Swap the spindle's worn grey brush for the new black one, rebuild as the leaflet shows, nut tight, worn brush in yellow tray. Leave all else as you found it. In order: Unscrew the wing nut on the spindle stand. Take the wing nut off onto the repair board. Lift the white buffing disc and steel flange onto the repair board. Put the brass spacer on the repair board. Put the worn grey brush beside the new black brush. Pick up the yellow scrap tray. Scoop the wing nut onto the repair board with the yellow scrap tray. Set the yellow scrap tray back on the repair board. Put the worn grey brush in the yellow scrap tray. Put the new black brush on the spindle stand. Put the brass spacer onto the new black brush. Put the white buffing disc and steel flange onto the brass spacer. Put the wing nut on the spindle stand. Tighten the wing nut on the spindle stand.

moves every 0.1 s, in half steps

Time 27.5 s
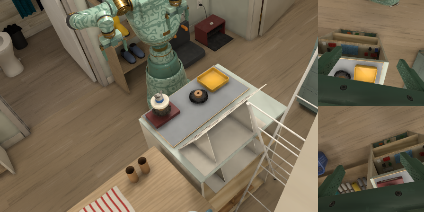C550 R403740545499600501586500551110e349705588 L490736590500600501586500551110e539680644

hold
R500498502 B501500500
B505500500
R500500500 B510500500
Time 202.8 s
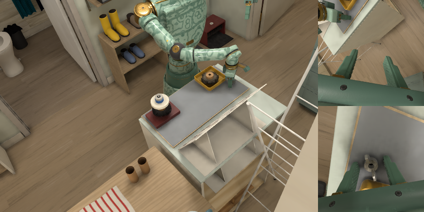C550 R555803528500600500464500407048e486749549 L587746595484587453528550582052e622718686

R500500500500498500460
R500500500500498500460
R498500500498500500463
hold
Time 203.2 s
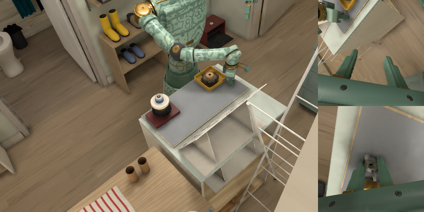C550 R555803528500600500464500407024e486749549 L587746595484587453528550582052e622719686

R498498500500500500500
R498478500
R492456499
R469440489500504500500
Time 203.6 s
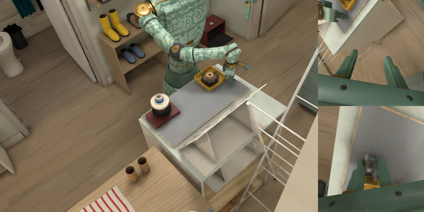C550 R554799528500600500464500407024e485748548 L587746595484587453528550582052e622719686

R440438476500508500500
R419442466502510500500
R411448463502512502500
R410452461502512502500
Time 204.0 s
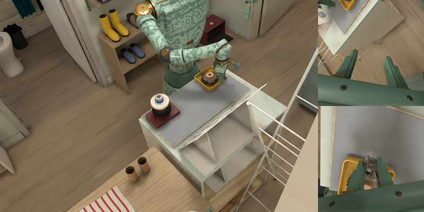C550 R539787521501600499458500409024e470745538 L587746595484587453528550582052e622719686

R410454461502512502500
R408452460502512502500
R408454460502512500500
R410454461502512500500
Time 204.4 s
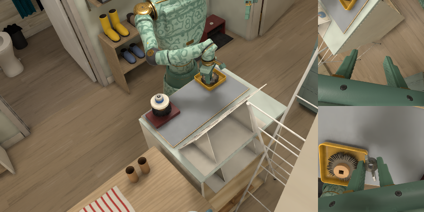C550 R520777512501600500450500413024e453739532 L587746595484587453528550582052e622719686

R409454463502512502500
R410452461500512502500
R408452460500512500500
R408452460502510500500
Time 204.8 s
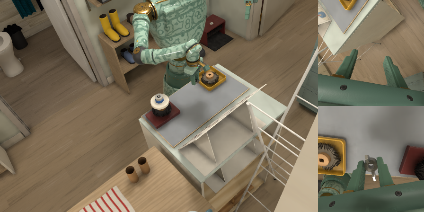C550 R501767504500600500443500418024e437732530 L587746595484587453528550582052e622719686

R408454460502512500500
R410454461500512502500
R410452461500512502500
R410454461500514500500
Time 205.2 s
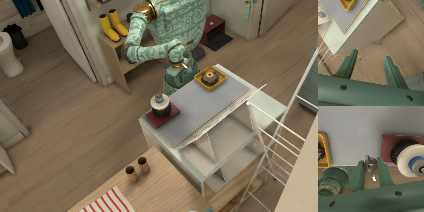C550 R482757495500600500436500423024e424725531 L587746595484587453528550582052e622719686

R410458461500516500500
R408468460500516500500
R412478461500514502500e462480514
R427488468500512502500e469480513
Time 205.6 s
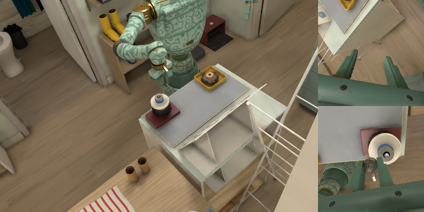C550 R463751486500600501428501431024e415720534 L587746595484587453528550582052e622718686

R450494479500510500500e479486508
R475498489500506500500
hold
hold
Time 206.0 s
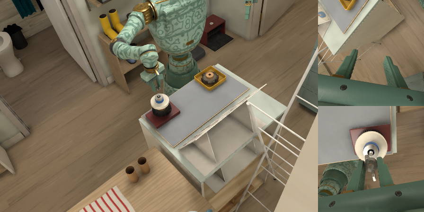C550 R456750483500600501425501434024e412719535 L587746595484587453528550582052e622719686

R500500502
hold
hold
R500520500
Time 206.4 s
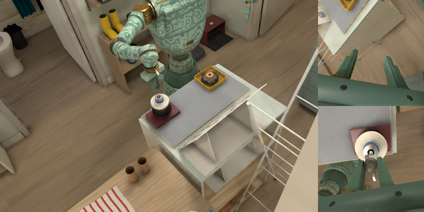C550 R456751483500600500425500434024e412719535 L587746595484587453528550582052e622719686

R502540500
R500546500
R500540500
R500534500
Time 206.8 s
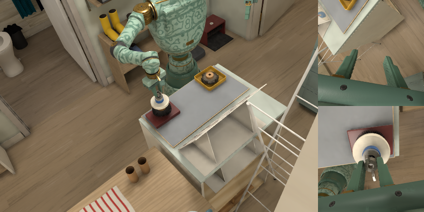C550 R456760483500600501425500434024e411724535 L587746595484587453528550582052e622719686

R500526500
R500514500
R500504500498500500500
hold
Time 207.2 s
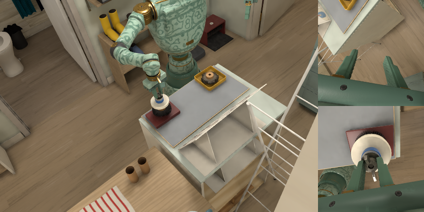C550 R456763483500600500424500435024e410726536 L587746595484587453528550582052e622719686

hold
R500500500500546500500
R500500500500592498500
R500500500500612498500
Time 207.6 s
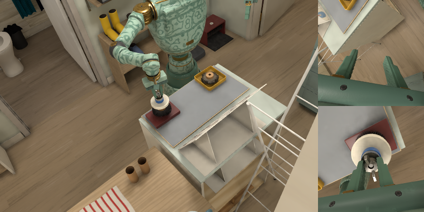C550 R456763483500600500404500472024e410724536 L587746595484587453528550582052e622719686

R500500500500604498538
R500500500500566498500
R500500500500524500500
hold
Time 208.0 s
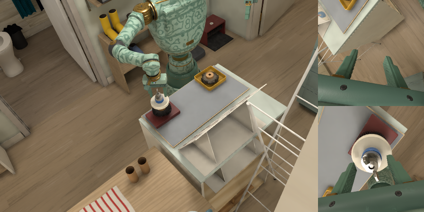C550 R456763483500600500401500512062e409722536 L587746595484587453528550582052e622719686

R502498502
R512490501
R522482504
R528486523500494500500
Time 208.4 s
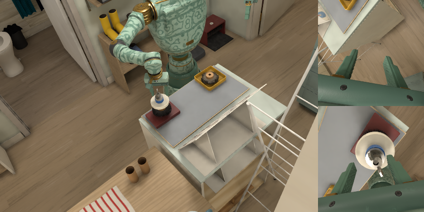C550 R459761484500600500401500511062e411721535 L587746595484587453528550582052e622719686

R532496541500486500500
R539500534500484500500
R549498513502484498500
R546498483502484498500
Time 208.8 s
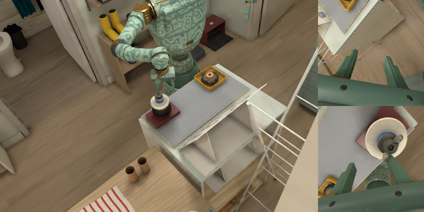C550 R468760488500600500400500500062e413721535 L586746595484587453528550582052e622719686

R534498461500482500500
R507500452500482500500
R483500454500484500500
R461500472498484500500
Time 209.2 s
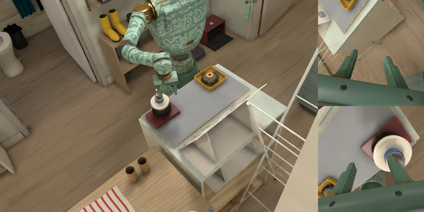C550 R468761479500600501401500487062e422722532 L587746595484587453528550582052e622719686

R448500495498484500500
R449500523498484500500
R459502546500484500500
R483500563500484500500
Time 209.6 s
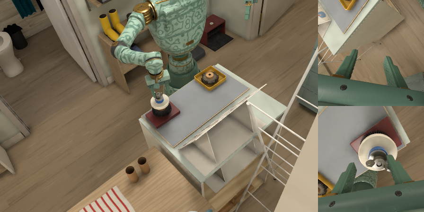C550 R460761485501600500403501475062e412723535 L587746595484587453528550582052e622719686

R506500563500484502500
R530500545502484502500
R546500523502484500500
R549500495502484500500
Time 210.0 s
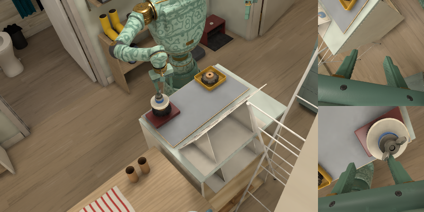C550 R466761492500600500407500464062e410723536 L586746595484587453528550582052e622719686

R541500474502484500500
R521498456500484498500
R497498451498484498500
R470500463498484500500
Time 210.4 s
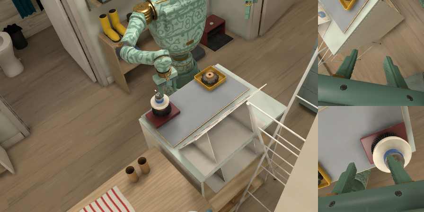C550 R469761483500600501412500453061e419724533 L587746595484587453528550582052e622719686

R451500483498484500500
R445500510498484500500
R448502535500484502500
R466500557500484500500
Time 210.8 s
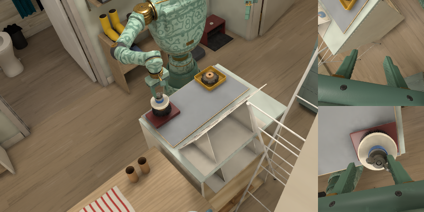C550 R458761486500600500418500442062e411725536 L587746595484587453528550582052e622719686

R490498561502484500500
R519500550502484500500
R539502532502484500500
R550500507502484500500
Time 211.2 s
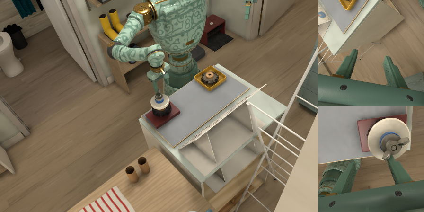C550 R463761495500600500426500433062e406725538 L586746595484587453528550582052e622719686

R548498483500484500500
R532498463500484500500
R509498453500484500500
R480500458500484500500
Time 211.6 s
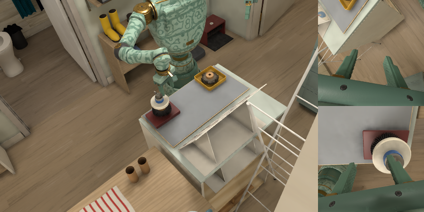C550 R468761487500600501434501425061e416726534 L587746595484587453528550582052e622719686

R457500471498484500500
R442500496498484500500
R438502520500484500500
R453500543500484500500
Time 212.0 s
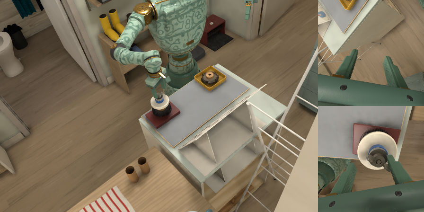C550 R457761488500600500444500417062e410727536 L587746595484587453528550582052e622719686

R476500556500484500500
R507500553500484500500
R530500541502484500500
R546500519502484500500
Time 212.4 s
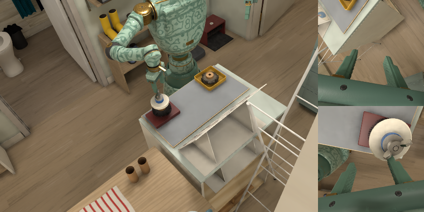C550 R459761497500600500454500411062e403727539 L587746595484587453528550582052e622719686

R551498495502484500500
R539498470500484500500
R521498456500484500500
R491500455500484500500
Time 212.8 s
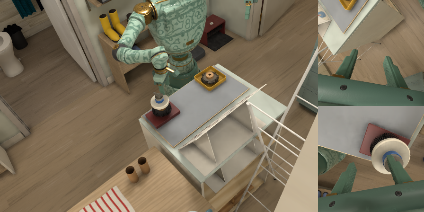C550 R465761490500600501465501406061e412728535 L587746595484587453528550582052e622719686

R466500462498484500500
R449500485498484500500
R443502504498486500500
R465508492500490500500
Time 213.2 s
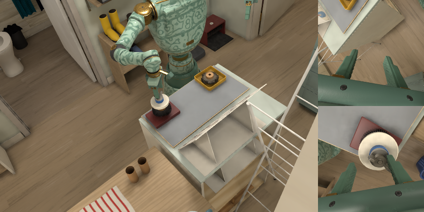C550 R456762487501600500476500403062e409730537 L587746595484587453528550582052e622719686

R491512473
R507510475
hold
R500500500
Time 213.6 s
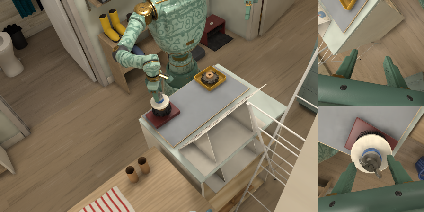C550 R456764483500600501477501403062e412731536 L587746595484587453528550582052e622719686

hold
hold
R500500500
R498500502498500500460
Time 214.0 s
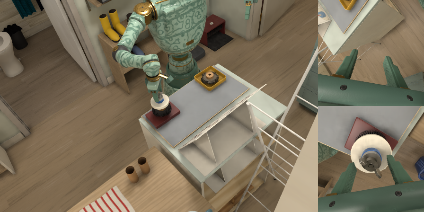C550 R456764483500600501477500403059e412731536 L587746595484587453528550582052e622719686

R498498502498500500460
R498498502500500500460
R500498502502500500490
R500498502500508500490
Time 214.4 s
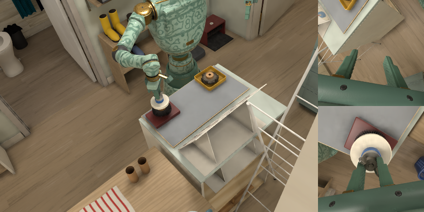C550 R456764483500600500476500403024e411731536 L587746595484587453528550582052e622719686

R500498502500542500490
R500498502500576500500
R500498502500596498500
R500498502500600498500
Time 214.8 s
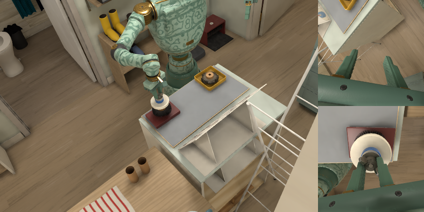C550 R456764483500600500428500431024e410728536 L587746595484587453528550582052e622719686

R500498502502598498500
R500500502502598498500
R500500500502598498500
R498500500500600498500
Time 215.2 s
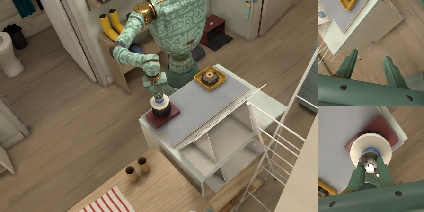C550 R456764483500600500400500496024e409725536 L587746595484587453528550582052e622719686

R498500500500600498500
R498500500500596498500
R498500502502580498500
R498500502502560500500
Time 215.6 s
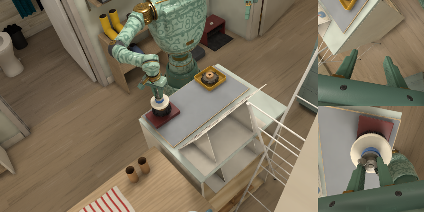C550 R456764483500600500416501555024e409723537 L587746595484587453528550582052e622719686

R498500502502536500500
hold
hold
R498500502500500500500
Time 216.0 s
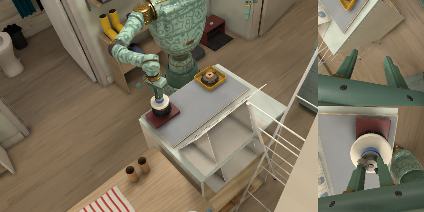C550 R456764483500600500421500562024e409722537 L587746595484587453528550582052e622719686

R498500502500496500526
R498500502500494500500
hold
R500498502
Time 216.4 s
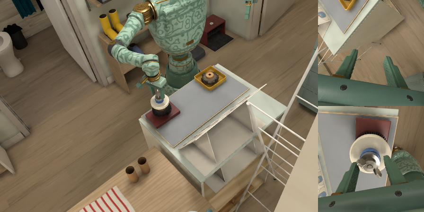C550 R456764483500600500420500559050e408722537 L587746595484587453528550582052e622719686

R500496502500500500530
R500480502
R500460502
R499436508
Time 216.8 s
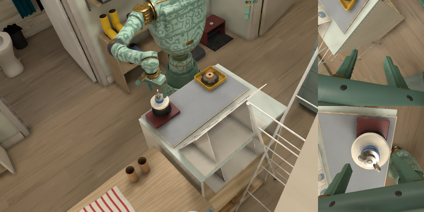C550 R456758484500600500420500560080e409721537 L587746595484587453528550582052e622719686

R496424520
R494428544
R491442567
R490456581
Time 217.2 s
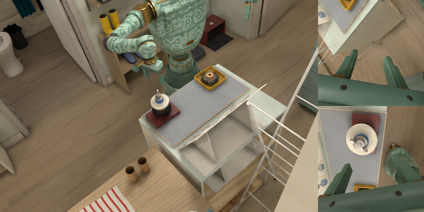C550 R455744494501600499420501559080e404714539 L587746595484587453528550582052e622719686

R488464579
R491474563
R494482544504500500500
R498492522
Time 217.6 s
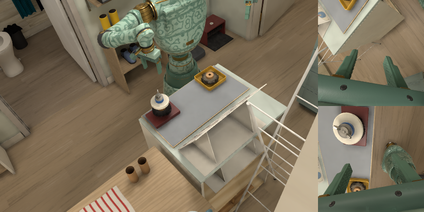C550 R453739505501600499420501560080e397711544 L587746595484587453528550582052e622719686

R499498508
hold
hold
hold
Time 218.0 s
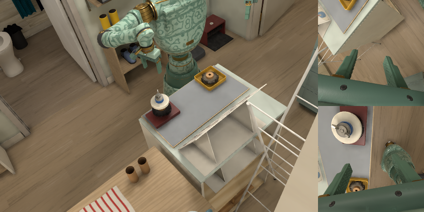C550 R453739506500600500420500560080e397711544 L587746595484587453528550582052e622719686

hold
hold
hold
hold
